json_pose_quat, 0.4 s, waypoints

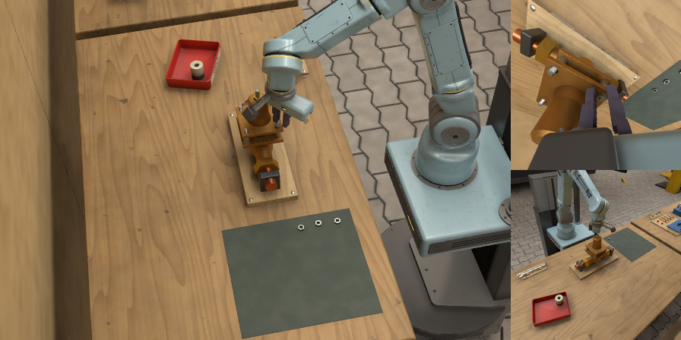R 478 -30 155, 6 -6 -100, -70 70 -9, 15. Base. Camera 692 1210 1480, -8 -64 -77, -98 18 -5
{"arm": {"position": [0.478, -0.030, 0.155], "rotation": [0.014, -0.382, 0.923, -0.041], "gripper": 0.015}, "base": [0.000, 0.000, 0.000]}

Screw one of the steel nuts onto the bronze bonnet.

{"arm": {"position": [0.494, -0.022, 0.155], "rotation": [0.012, -0.383, 0.923, -0.040]}}
